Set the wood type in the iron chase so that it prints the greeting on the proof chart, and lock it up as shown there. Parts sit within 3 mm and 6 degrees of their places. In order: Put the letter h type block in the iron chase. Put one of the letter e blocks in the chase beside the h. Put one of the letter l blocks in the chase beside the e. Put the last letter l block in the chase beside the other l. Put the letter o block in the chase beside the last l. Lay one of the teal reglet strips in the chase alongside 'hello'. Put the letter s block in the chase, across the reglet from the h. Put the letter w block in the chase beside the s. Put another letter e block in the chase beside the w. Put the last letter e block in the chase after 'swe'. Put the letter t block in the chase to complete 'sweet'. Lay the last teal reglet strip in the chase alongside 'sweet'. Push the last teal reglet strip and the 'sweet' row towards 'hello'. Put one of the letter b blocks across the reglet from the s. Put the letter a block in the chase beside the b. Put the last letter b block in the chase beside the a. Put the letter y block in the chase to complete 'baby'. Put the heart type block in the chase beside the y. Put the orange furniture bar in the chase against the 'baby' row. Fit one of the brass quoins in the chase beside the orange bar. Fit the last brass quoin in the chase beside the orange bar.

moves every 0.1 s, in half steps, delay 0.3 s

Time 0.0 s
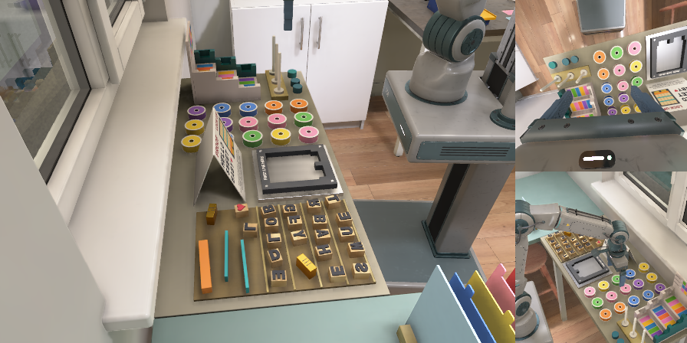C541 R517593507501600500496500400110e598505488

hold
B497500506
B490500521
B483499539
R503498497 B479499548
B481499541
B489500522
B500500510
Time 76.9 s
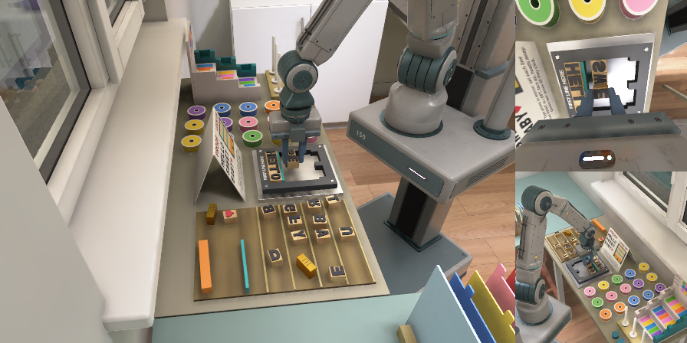C541 R519651431501600500599499511027e572524446

hold
hold
R500500500
hold
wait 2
R500500500500500500510
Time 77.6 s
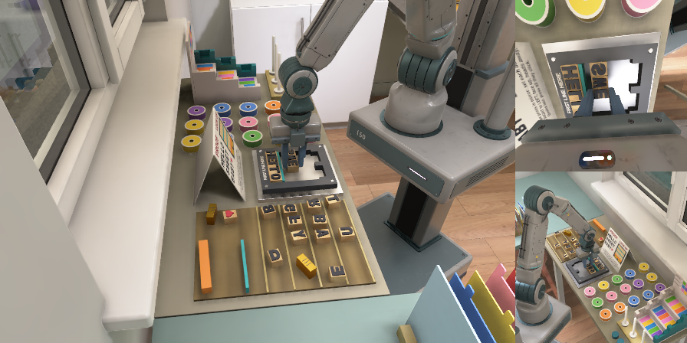C541 R519654432500600500599500510027e570525445

R499500502500500500504
hold
hold
R500496500
R500490500
R501482496
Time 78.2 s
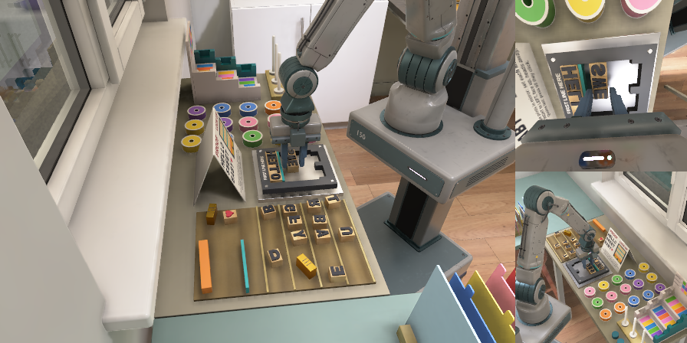C541 R519654432500600500599500510031e570525445

R504476487
R506474471
R509482446
R516490423500500500504
R521494406501502498500
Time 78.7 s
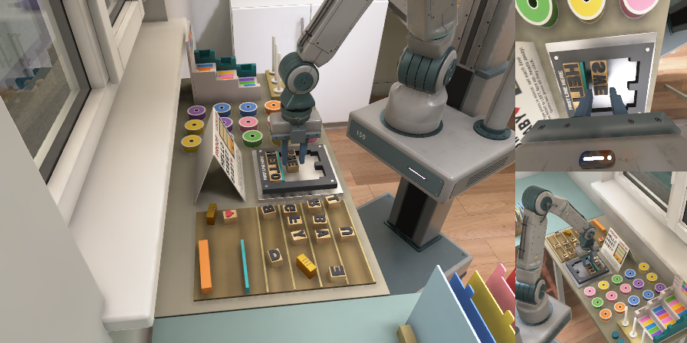C541 R519650431500600500599500510031e572523446

R521496398
R520498395
R521498396
R521500396e514520450
R523502396498502499500e515524446
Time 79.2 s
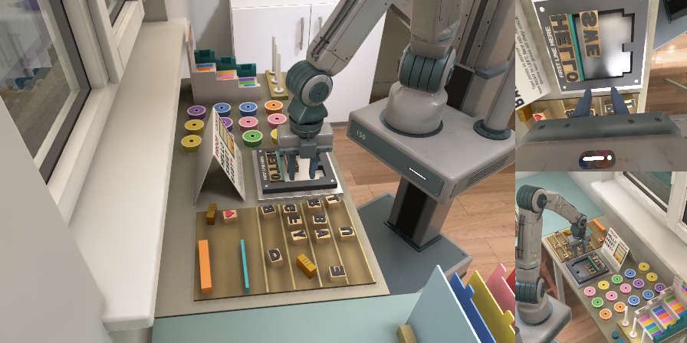C541 R523647411501600501600499510035e576525439

R521502396
R521502396
R521504396
R520504400500502500500
R517504411
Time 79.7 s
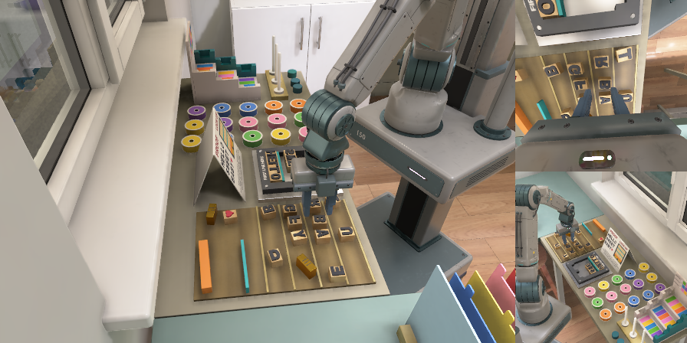C541 R530647381501600500600499508035e579532423

R517506428
R512506449
R506504471
hold
hold
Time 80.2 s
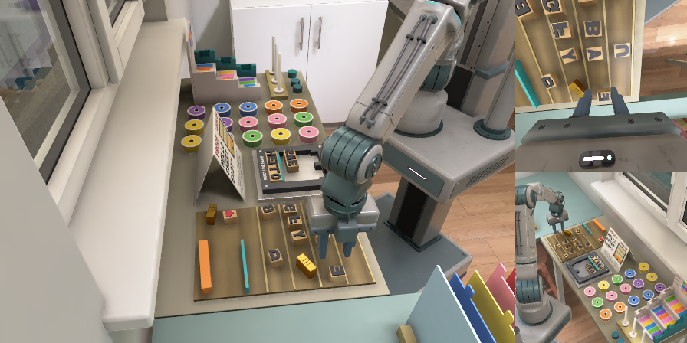C541 R534648360501600501600499507035e580539413

hold
R500514500
R500528500
R499532502
R498522501
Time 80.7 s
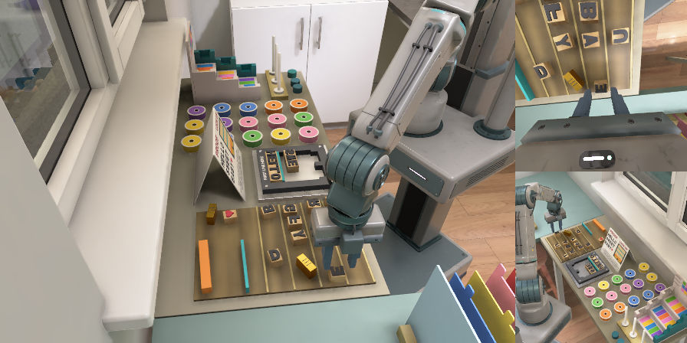C541 R535649356501600500600499507035e580542411

R500512500
R500506500500500500485
hold
hold
hold
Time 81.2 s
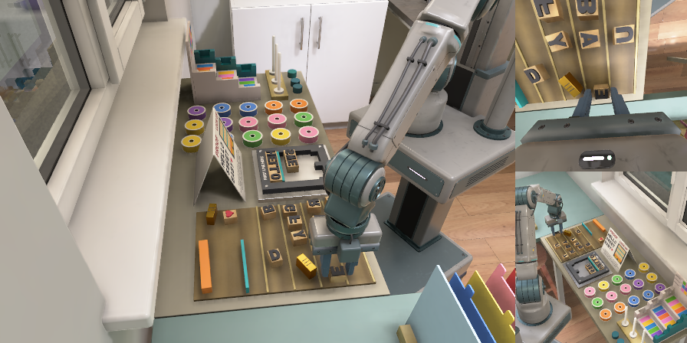C541 R535655356501600501600499507035e579544409

hold
R500498500500500500492
R500494500
R500482500
R500468500500502500500
R498462508500510500500e515484513
R497464518500522500500
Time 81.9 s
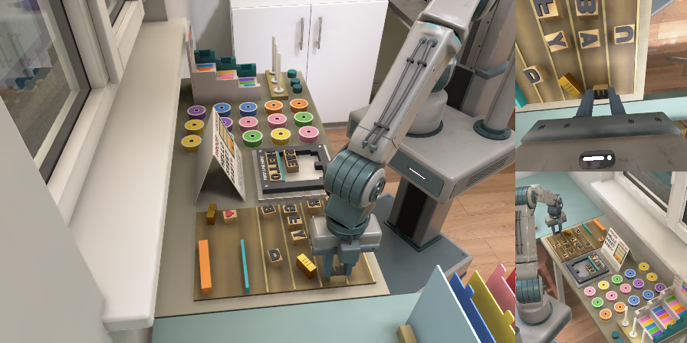C541 R535654356501600501600499507027e579543410

R492476535500542500500
R488486549500562500500
R486492563500578500500
R486494571500588500500
R485494575500594500500e520482516
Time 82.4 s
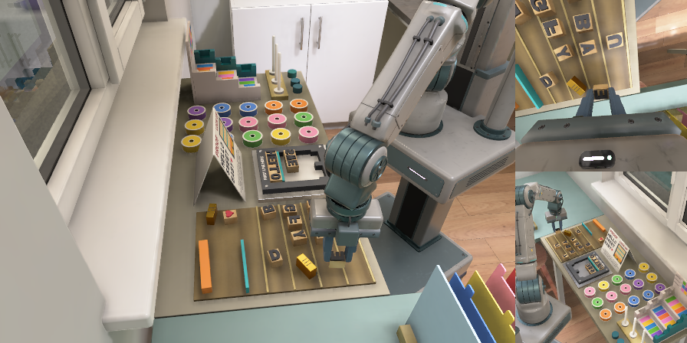C541 R534647359501600500600499491027e582539413

R482496576500596500500e521486512
R485496575502594501500
R485498575502594501500
R483498574500594500500
R482498576500594500500
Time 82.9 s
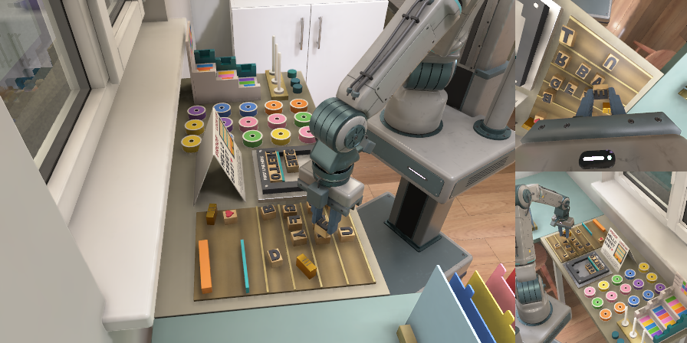C541 R530645380501600500556499417027e588533419

R482498576500594500500
R485500575500594500500e509500498
R485502575500594500500e508504494
R483502574500594500500e504504493
R483502574500596500500e500506492
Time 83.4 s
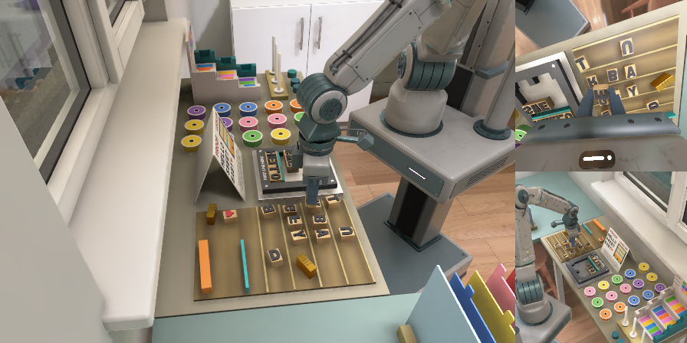C541 R526645397501600500482500402027e589531421

R483502574500594500500e498508487
R485502566502584501500
R487502559502572501500
R492502541500552500500
R495502526500532500500
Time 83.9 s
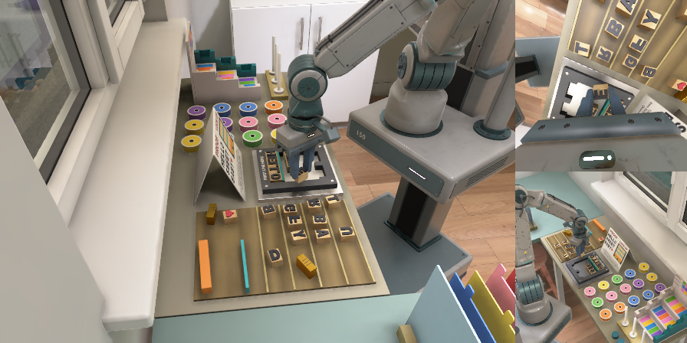C541 R521646418501600500410501457027e590533419

R497502512500514500500
hold
R500500500500500500500
R500500500
hold
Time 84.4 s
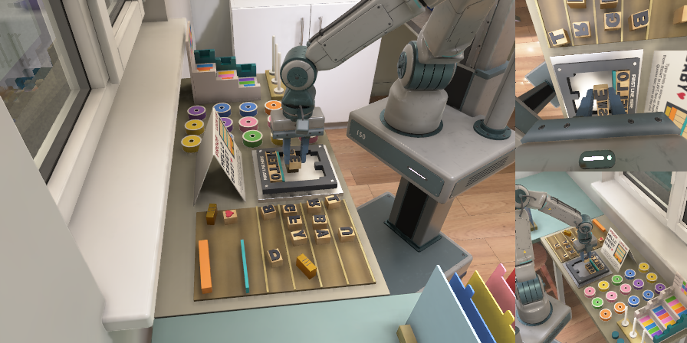C541 R520646426501600500401501490027e588534417

hold
R500516500
R500530500
R500534500
R499530502
R501522502
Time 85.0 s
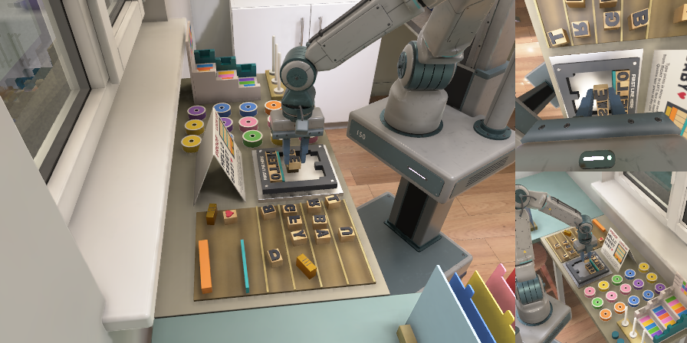C541 R520648426501600500401501490027e587536416

R499512504
R499504502
hold
hold
R499500502500500500510
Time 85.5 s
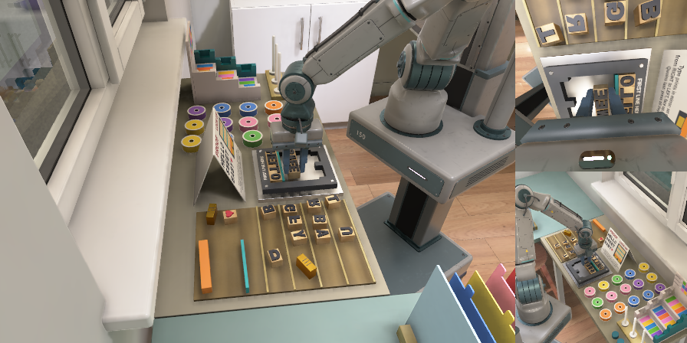C541 R520654427501600500401501490027e584537415

R499500502500500500504
hold
R498500499
R500494500
R500488500
R506482493
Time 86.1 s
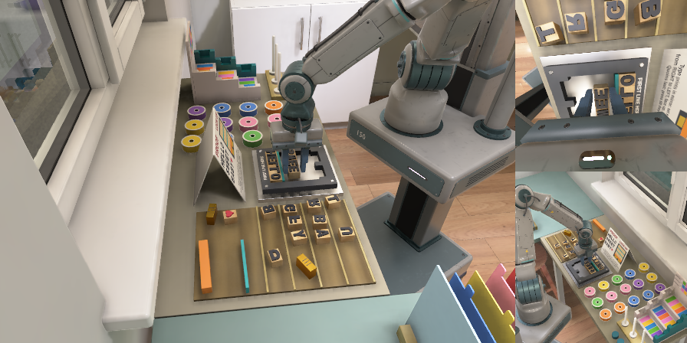C541 R519654427501600500401501490031e584537415

R516474482500498500500
R534474462500492500500e549490502
R554482436500488500500e565492498
R567492419500486500504e571496499
R572498415500484500500
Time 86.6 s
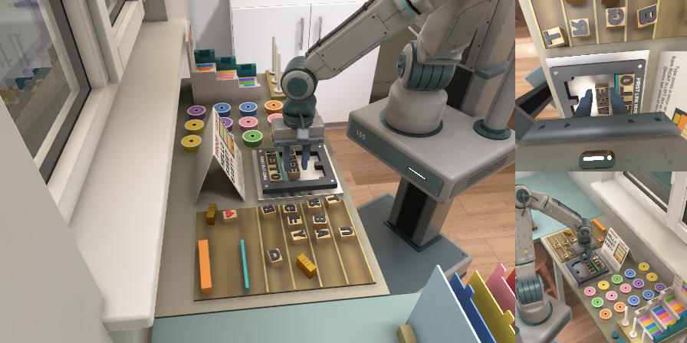C541 R522650424501600500401501489031e590535416

R560504428500486500500
R542508449500492500500
R522510473501496498500
R509506490
hold
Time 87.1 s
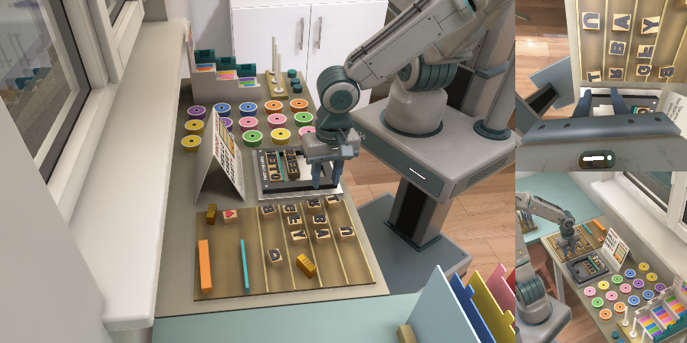C541 R537648407501600500403501477035e604535416

R500500500
hold
R500506500
R499520502
R499528502
R500528500
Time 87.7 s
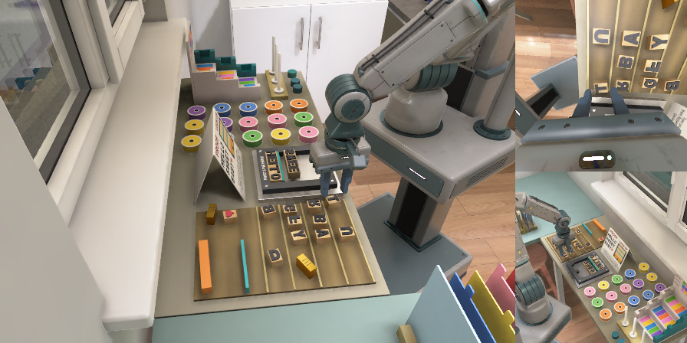C541 R540650403502600501403502475035e606535415

R500518500
R500510500
R500502500500500500485
hold
hold
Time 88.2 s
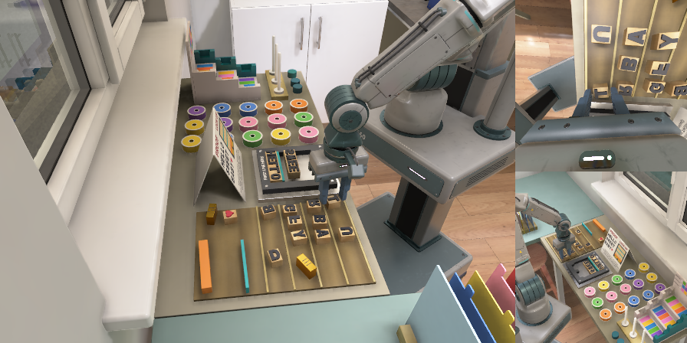C541 R540655403502600501403502475035e603538412

hold
R499498502500500500492
hold
R500490500
R500476500
R500464500498494499500
